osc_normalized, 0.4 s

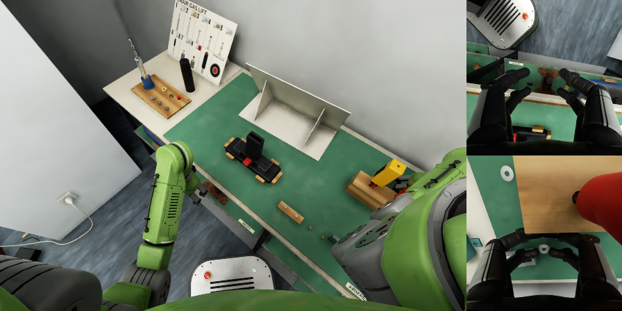R 307 -661 50, 1 0 -100, 74 68 0, 0, tips 18 -8 130, 18 4 130, -18 14 130, -18 -15 130. L 389 113 82, 0 0 -100, 62 78 0, 46, tips 18 31 147, 18 -31 147, -18 -31 147, -18 31 146. Base. Camera 99 -10 821, 50 -5 -86, -10 -99 0

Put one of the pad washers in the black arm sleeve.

[0.109, -0.010, 0.563, 0.000, 0.000, 0.000, 1.00, 0.000, -0.010, 0.008, 0.000, 0.015, 0.008, 0.000, 0.011, 0.007, 0.000, -0.011, 0.007, 0.000, 0.000, 0.000, 0.000, 0.000, 0.000, 0.27, 0.000, 0.000, 0.000, 0.000, 0.000, 0.000, 0.000, 0.000, 0.000, 0.000, 0.000, 0.000, 0.000, 0.000, 0.000]
